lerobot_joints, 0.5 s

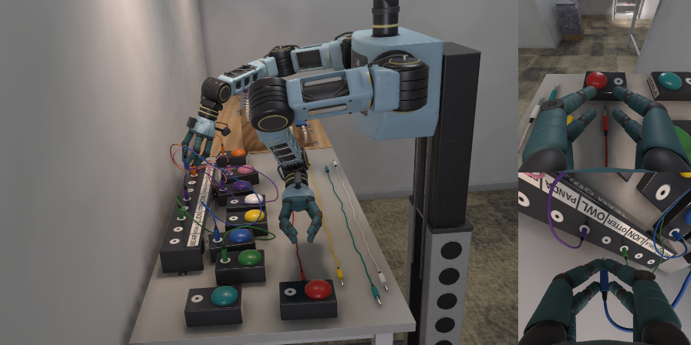R joints 80 43 -89 94 71 -58 -68, 593 -134 215, 41 25 -88, -53 85 -1, 0, tips 19 -8 130, 19 5 131, -19 13 131, -19 -13 131. L joints 90 3 -135 107 91 -103 -74, 295 203 128, 0 85 -53, 100 0 0, 21, tips 19 19 131, 19 -19 131, -19 -19 131, -19 19 131. Torso joints 840. Base. Camera 355 1197 705, 3 -92 -38, -100 0 -8
{"right_j1.pos": 80.0, "right_j2.pos": 43.2, "right_j3.pos": -88.8, "right_j4.pos": 93.7, "right_j5.pos": 71.1, "right_j6.pos": -58.1, "right_j7.pos": -67.6, "right_grip.pos": 0, "right_thumb_x.pos": 18.6, "right_thumb_y.pos": -7.8, "right_thumb_z.pos": 130.4, "right_index_x.pos": 18.6, "right_index_y.pos": 5.3, "right_index_z.pos": 130.5, "right_middle_x.pos": -18.6, "right_middle_y.pos": 12.6, "right_middle_z.pos": 131.0, "right_ring_x.pos": -18.6, "right_ring_y.pos": -13.4, "right_ring_z.pos": 130.6, "left_j1.pos": 90.0, "left_j2.pos": 2.7, "left_j3.pos": -135.5, "left_j4.pos": 107.2, "left_j5.pos": 91.4, "left_j6.pos": -102.7, "left_j7.pos": -74.3, "left_grip.pos": 19, "left_thumb_x.pos": 18.6, "left_thumb_y.pos": 18.9, "left_thumb_z.pos": 131.0, "left_index_x.pos": 18.6, "left_index_y.pos": -18.8, "left_index_z.pos": 130.7, "left_middle_x.pos": -18.6, "left_middle_y.pos": -19.5, "left_middle_z.pos": 131.0, "left_ring_x.pos": -18.6, "left_ring_y.pos": 19.3, "left_ring_z.pos": 131.1, "t1.pos": 840.5, "forward.pos": 0.0, "left.pos": 0.0, "turn_left.pos": 0.0}

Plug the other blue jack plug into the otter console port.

{"right_j1.pos": 73.4, "right_j2.pos": 36.2, "right_j3.pos": -92.8, "right_j4.pos": 82.8, "right_j5.pos": 65.7, "right_j6.pos": -46.1, "right_j7.pos": -65.6, "right_grip.pos": 0, "right_thumb_x.pos": 18.6, "right_thumb_y.pos": -6.6, "right_thumb_z.pos": 129.6, "right_index_x.pos": 18.6, "right_index_y.pos": 1.4, "right_index_z.pos": 129.0, "right_middle_x.pos": -18.6, "right_middle_y.pos": 8.1, "right_middle_z.pos": 129.2, "right_ring_x.pos": -18.6, "right_ring_y.pos": -9.1, "right_ring_z.pos": 129.0, "left_j1.pos": 90.0, "left_j2.pos": 2.7, "left_j3.pos": -135.4, "left_j4.pos": 107.3, "left_j5.pos": 91.4, "left_j6.pos": -102.7, "left_j7.pos": -74.2, "left_grip.pos": 19, "left_thumb_x.pos": 18.6, "left_thumb_y.pos": 19.6, "left_thumb_z.pos": 131.0, "left_index_x.pos": 18.6, "left_index_y.pos": -19.3, "left_index_z.pos": 130.8, "left_middle_x.pos": -18.6, "left_middle_y.pos": -20.0, "left_middle_z.pos": 130.8, "left_ring_x.pos": -18.6, "left_ring_y.pos": 20.0, "left_ring_z.pos": 130.4, "t1.pos": 840.3, "forward.pos": 0.0, "left.pos": -0.2, "turn_left.pos": 0.0}
